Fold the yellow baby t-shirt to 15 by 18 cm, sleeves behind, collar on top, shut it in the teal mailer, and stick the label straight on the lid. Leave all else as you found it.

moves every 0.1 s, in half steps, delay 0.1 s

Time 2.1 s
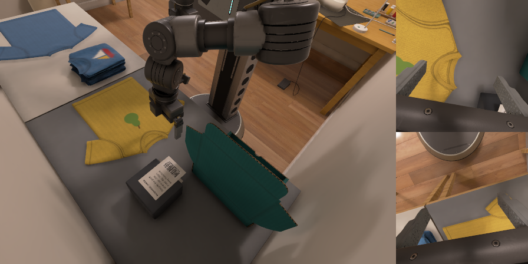C554 R497608435500600500564500423110e446519464 L489632351500600500564500423110e546543344

hold
R500494500 L500494500
R500480500e500480500 L500480500e500482500
R500464500e500464500 L500462500e500462500
R500454500e500454500 L500452500e500454500
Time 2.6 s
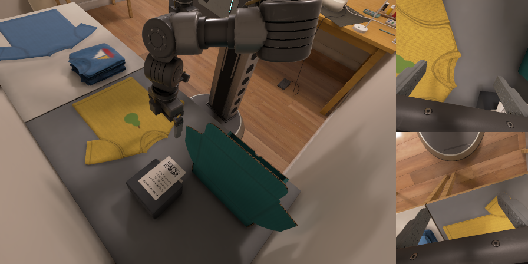C554 R497605435500600500564500423110e446517465 L489629351500600500564500423110e546541344

R501454502e499456502 L501454502e500456500
R500460500e500460500 L499462502e500460500
R500474500e499472496 L500476500e498472499
hold
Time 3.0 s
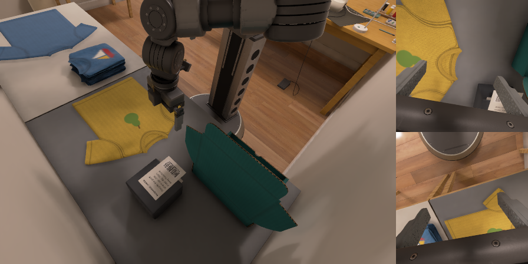C554 R497596435500600500564500423110e446508465 L489620351500600500564500423110e546532344

hold
hold
hold
hold
B504500500
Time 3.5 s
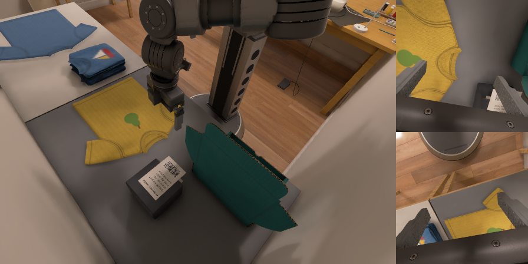C554 R497596435500600500564500423110e446506464 L489620351500600500564500423110e546530344

B515500500
B527500500
B532500501
B526500501
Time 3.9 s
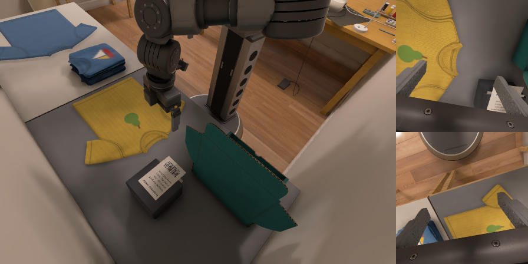C554 R493595432500600500564500423110e442506461 L486619348499600500564500423110e542530340

hold
hold
hold
hold
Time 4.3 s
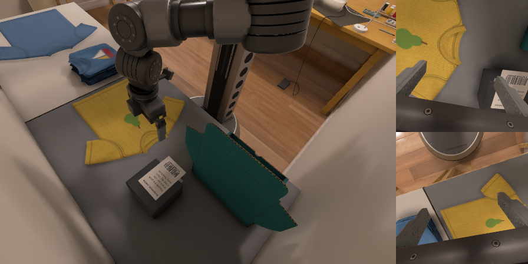C554 R486596426501600501564500423110e437506456 L479620342500600501564500423110e537530335

hold
hold
hold
hold
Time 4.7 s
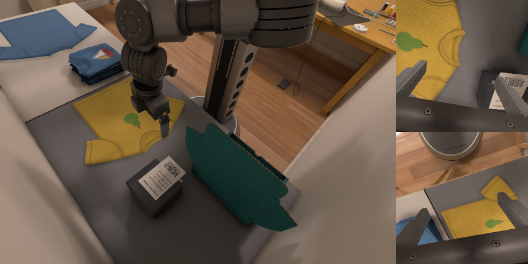C554 R487596427500600500564500423110e437506456 L480620343500600500564500423110e537530336

hold
hold
R493504496500512500495 L496502499500512500495
R486508492500526500489 L495506497500526500489
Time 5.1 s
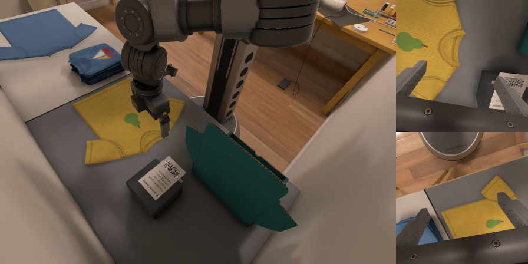C554 R488596427500600500564500423110e437506456 L480619343500600500564500423110e537530336

R478512490500532500500 L494506498500532500500
R470516488500532500495 L492506500500530500491
R457522482500530500500 L490508499500530500500
R448526478500530500494 L486512496500530500494
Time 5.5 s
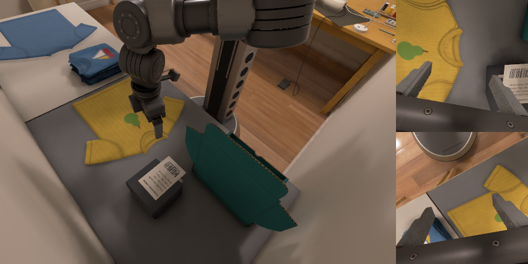C554 R483598425500600500547500412094e434509457 L479620343500600500547500412094e536530336

R441532474500530500500 L485516496500532500500
R434536470500532500495 L483516495500532500495
R428538468500532500500 L482516497500530500500
R424540467498530501495 L481518495500530500494
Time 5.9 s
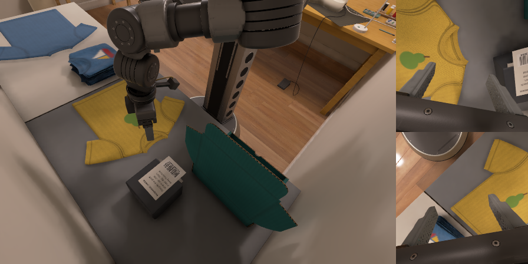C554 R471605419501600501526501403083e428515458 L476624342500600500525500403083e532532337

R421542464498530501500 L481520495500530500500e476500512
R417544461500532500494 L479520494500530500495e476502512
R415546461500530500500 L479518494500530500500
R415546461499530502495 L478520496500530500495
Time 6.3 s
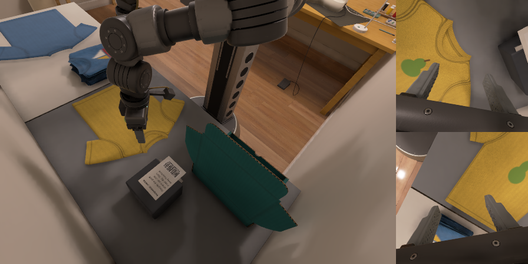C554 R454614412501600501502501400072e422524460 L471628341500600500503500400072e527533340

R415546461499532502500 L478522496500532500500
R417544461498530501494 L479520494500532500494
R419542464498530501500 L481518495499530502500
R422540465498530501495 L481518495499530502495
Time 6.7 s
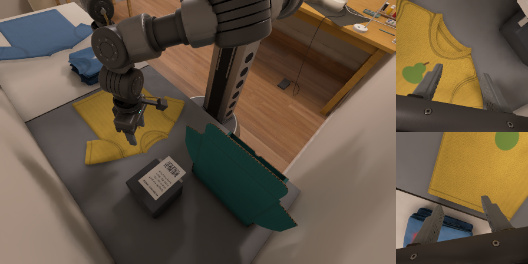C554 R436624404501600501480501402061e420532459 L467632340500600501480501402061e522535342

R428538466499532502500 L480518497500530500500
R432536467499530502494 L482516497500530500494e481520509
R440532469498530499500 L485514496500530500500
R448528471498530501495 L486514496500530500495
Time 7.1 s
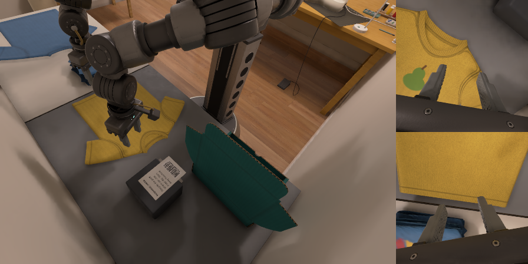C554 R419632397500600501458501409050e422541454 L463636339500600501458501409050e518539345

R456524478499532502500 L488512497500530500500
R465520482499532502495 L492508498499532502494e496514501
R477514486500530500500 L494504498499532502500e498512499
R484508491499528502500 L498504499500528500500
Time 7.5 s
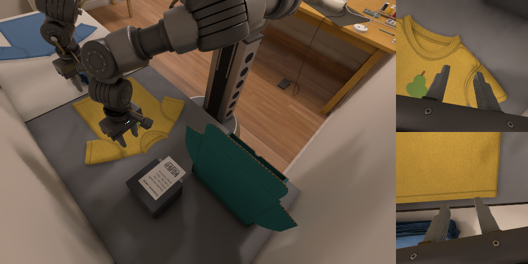C554 R410638393500600500438501421040e427549449 L460638338500600501438501421039e515541346

R493504496499518502500 L498502501500518500500
hold
hold
hold
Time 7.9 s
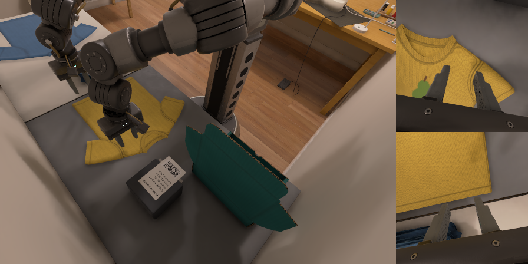C554 R407639392500600500428500431040e430551447 L459639338500600501428500431039e515542346

hold
hold
R500510500 L500510500
R501522498 L501522498
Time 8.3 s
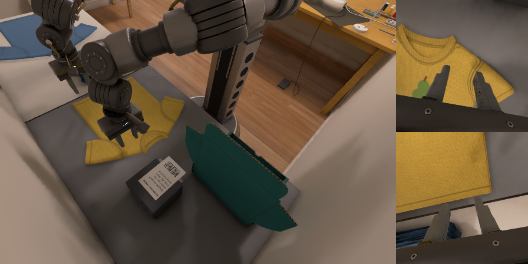C554 R407639392500600500428500430040e429551447 L460639338500600500428500430039e515542346

R501534496 L501536498
R501542496 L501542496498500499500
R501538496498500499500 L501538498
R501530498 L498528499
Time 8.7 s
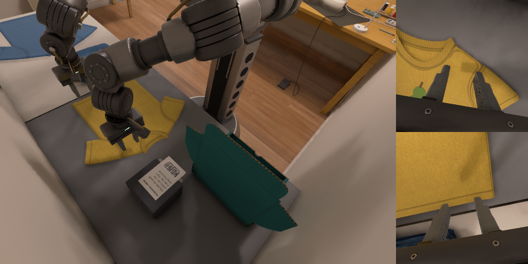C554 R407645391500600500428500430040e432556445 L460646337500600500428500430039e513547347

R500514500 L500514500
L500504500
hold
hold
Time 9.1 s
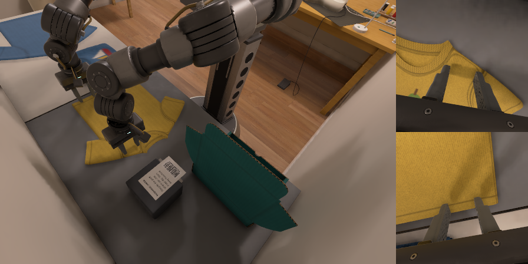C554 R408649391500600500428500430040e432559445 L460650337500600500428500430039e513549347

hold
R500502500 L500502500
R500504500 L500504500
R500506500 L502506501
R500506500 L502506501
R500506500 L500506500
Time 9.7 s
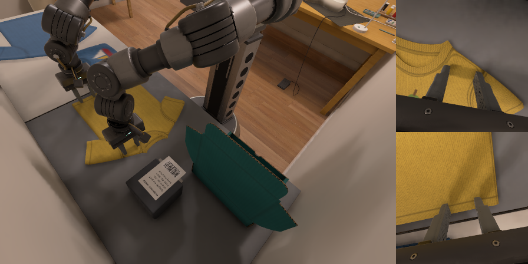C554 R408650391500600500428500430040e433560445 L460650337500600500428500430039e513550347

R500506500 L499506502
R499506502 L499506502
R499506502 L500504500
R500506500 L500504500
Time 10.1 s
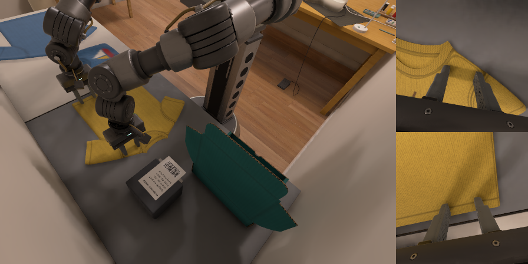C554 R408652391500600500428500430040e433561444 L460652337500600500428500430039e512551347

R500506500 L500506500
R500506500 L500506500
R500506500 L500506500
R500506500
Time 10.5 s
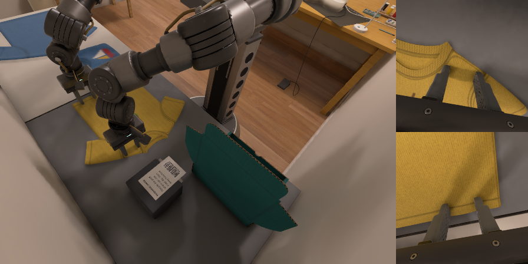C554 R408653391500600499428500430040e434562444 L460653337500600500428500430039e512552348

R500506500501500498495 L500506500500500500496
hold
R500508500500500500495 L500506500500500500496
hold
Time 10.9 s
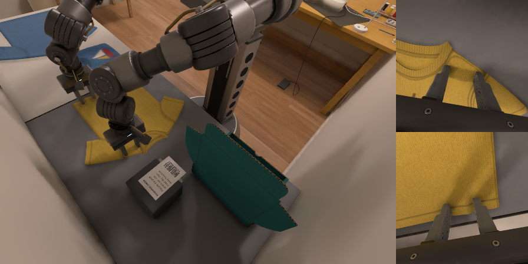C554 R407653391500600499428500430035e434563444 L460653337500600499428500430036e512552348

R500506500500500500495 L500506500500500500495
hold
hold
hold
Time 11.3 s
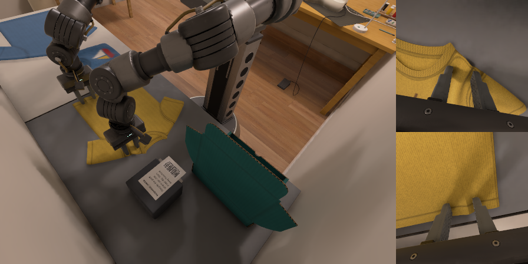C554 R408653391500600499428500430033e434562444 L460653338500600499428500430030e512552347

R500508500500500500495 L499506498500500500496
hold
R500506500502500499496 L501506498500500500495
hold
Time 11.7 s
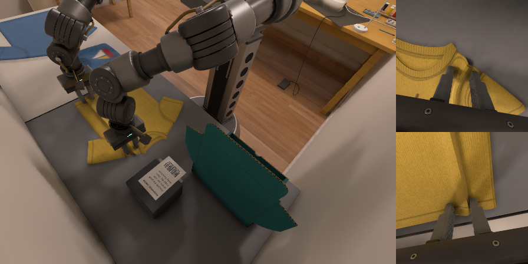C554 R408653391500600499428499430026e434562444 L460653337500600500428500430027e512552347

R501508498500500500495 L501508498500500500495
hold
R500508500500498500496 L498506499501500498496
R500506500
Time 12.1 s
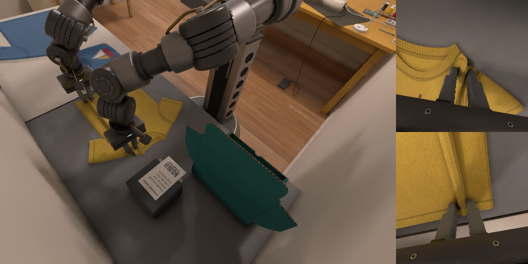C554 R408653391500600500428500431017e435563444 L460653337500600500428499430017e513552347

R500506500500500500496 L499508498500500500496
R500508500
R500508500501500498497
L501506498
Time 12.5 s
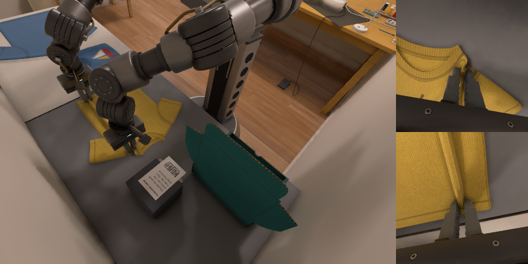C554 R407653391500600499428499430010e434562444 L460653337500600500428500430009e512552348

L501506498500500500497
hold
L500508500
hold
R502506501 L501506498
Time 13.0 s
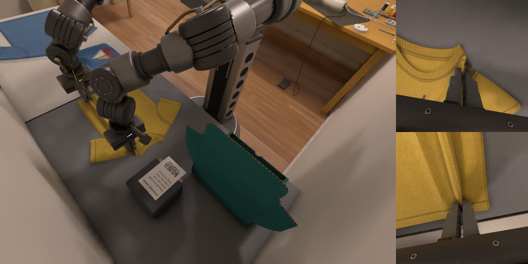C554 R407653391500600500428500430005e435563444 L460653337500600500428499430005e512552347

hold
R500508500
hold
hold
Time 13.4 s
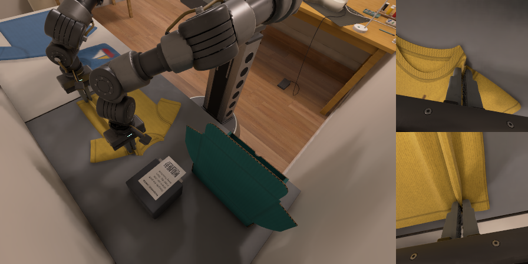C554 R408653391500600500428500430005e434563444 L460653337500600500428500430005e513552347

hold
L500508500
hold
hold
hold
L501506498
hold
hold
L500508500
hold
hold
L501506498
hold
hold
L500508500
hold
hold
L501506498
hold
hold
L500508500
hold
hold
L501506498
hold
hold
L500508500
hold
hold
L501506498
hold
hold
L500508500
hold
hold
L501506498
hold
L501508498
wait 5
L500506500
hold
L501508498
hold
hold
hold
R500504500499500504500 L499502498498500501500
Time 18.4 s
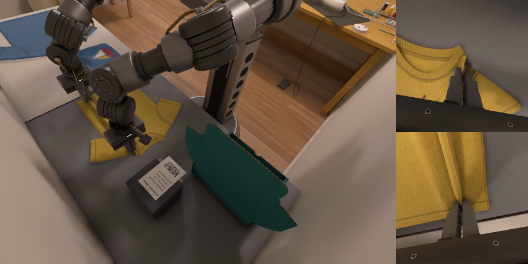C554 R408653391500600500428500430005e435563444 L460653337500600500428500430004e513552347

R498498499494500507500 L497496497495500505500
R497486497492500506500 L497486495492500506500
R497472497492500506500 L497472495492500506500
R497460495494500509500 L497462497492500508500
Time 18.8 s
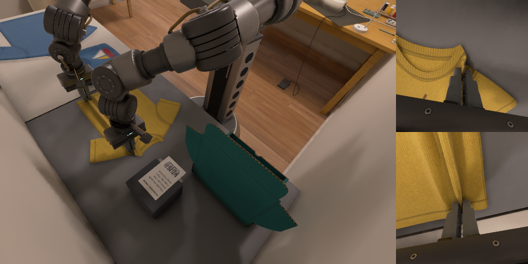C554 R407651390496600496429494430005e429560447 L459651337496600496428495430004e514551346

R497454497494500509500 L497456497492500508500
R495450495492500506500 L495450495494500507500
R495448495492500506500 L495446495494500507500
R495446497494500507500 L495444495492500506500
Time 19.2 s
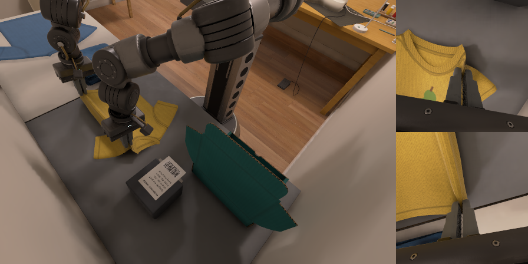C554 R406641389490599491429487431005e424552452 L458641336491599491429487431004e518544343

R495442495494500507500 L495442495492500506500
R495444495494500507500 L495444495494500507500
R493446494494500507500 L493446494494500507500e515460500
R493446494492500506500 L491448494494500507500e512458503
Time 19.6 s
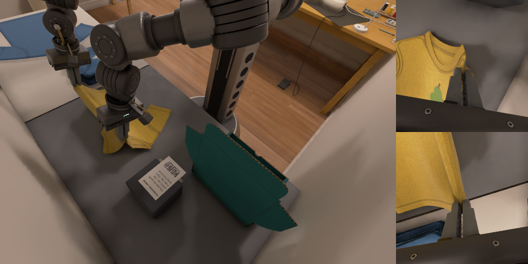C554 R405629388485598486430480432005e421544455 L457629335486598486430480432004e522536342

R493450496492500508500 L493450494492500506500e512466501
R493452494494500509500 L493452494492500506500e515472500
R492452492494500507500 L492452492492500508500e512472501
R490450489492500506500 L490450489492500508500
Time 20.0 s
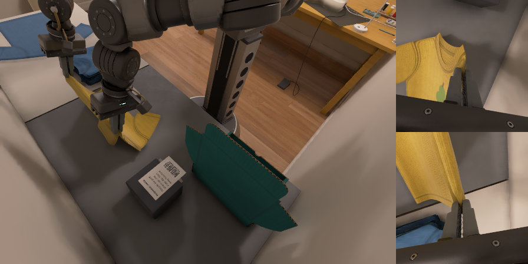C554 R404618387480596481431472433005e419536458 L455618333481596480431472433004e525529342

R489448489492500508500 L489450489494500507500
R487448488494500509500 L487446488494500507500
R485444486494500509500 L485444486492500506500
R488444484492500506500 L486444484492500508500
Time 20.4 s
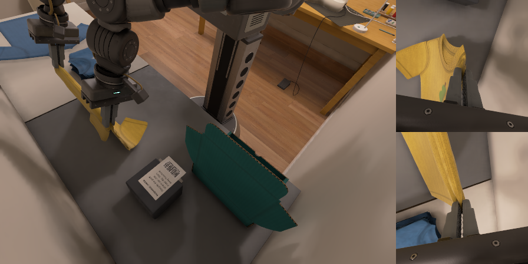C554 R401607384474594476433465435005e419530460 L453607331475594476433465435004e527523343

R486444484492500506500 L483444485492500508500
R483446485494500509500 L483444485492500508500
R483446485494500509500 L483448485492500508500
R485450486492500508500 L486450484492500506500e508472510
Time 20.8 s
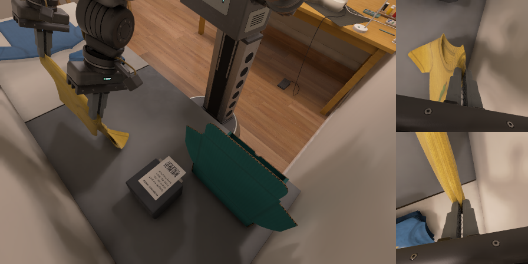C554 R398595381469591471435458437005e421524461 L449595328470591470435458437004e528517344

R485452486492500508500 L487454486494500507500e503474511
R487458488492500508500 L485456488494500509500
R487460488492500508500 L487460488492500508500
R489468489494500507500 L489466489492500508500
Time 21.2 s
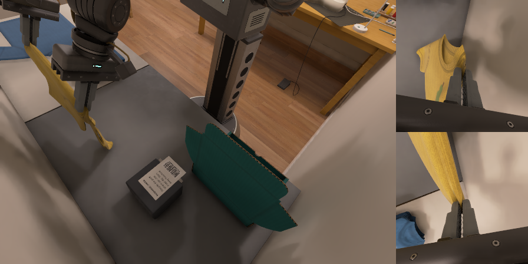C554 R395586378464587466438450439005e422519462 L446585325465587466437451439004e530512346

R490472489494500507500 L490474491492500508500
R494480492492500508500 L494482492492500508500
R495488497492500508500 L495488495494500507500
R498494499
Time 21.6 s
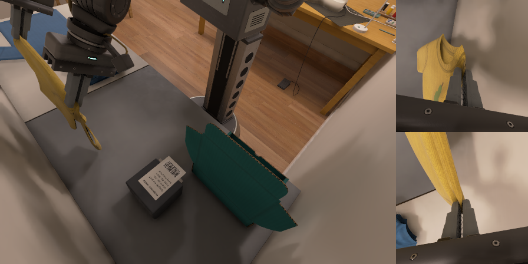C554 R393580376460583461441444442005e423517463 L444580323460583461440444442004e531510346

L500496500498500501500
hold
hold
hold
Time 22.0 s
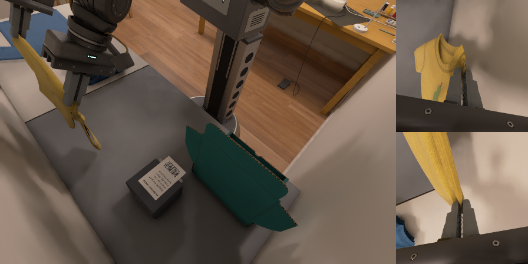C554 R393580376459582460441443443005e422516464 L444580322459582460441443443004e532510346

L499500502
hold
hold
hold
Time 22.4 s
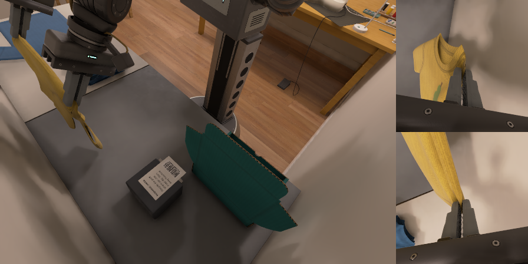C554 R392580376459582460441443443005e422516464 L444580323459582460441443443004e532510346

hold
hold
L500500500
hold
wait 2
